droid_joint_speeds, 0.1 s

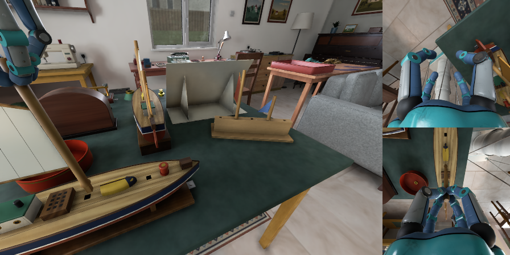R joints 96 17 -67 87 94 -95 -41, 387 52 306, 0 1 -100, -64 77 1, 4, tips 0 -9 122, 9 0 122, 0 9 122, -9 0 122. L joints 56 83 -72 132 -103 73 69, 321 330 146, 0 0 -100, 100 8 0, 53, tips 0 33 123, 33 0 123, 0 -34 123, -33 0 123. Torso joints 482. Base. Head -28 32. Camera 155 -42 337, 75 -40 -53, -47 -88 0

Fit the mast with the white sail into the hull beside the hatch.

[-0.04, -0.02, -0.01, -0.07, -0.01, 0.03, -0.06, 1.00, 0.000, 0.000, 0.000, 0.000, 0.000, 0.000, 0.000, 0.000, 0.000, 0.000, 0.000, 0.000, 0.00, -0.01, 0.00, 0.01, 0.00, 0.01, 0.01, 0.58, 0.000, 0.000, 0.000, 0.000, 0.000, 0.000, 0.000, 0.000, 0.000, 0.000, 0.000, 0.000, 0.000, 0.000, 0.000, 0.00, 0.00, 0.00]
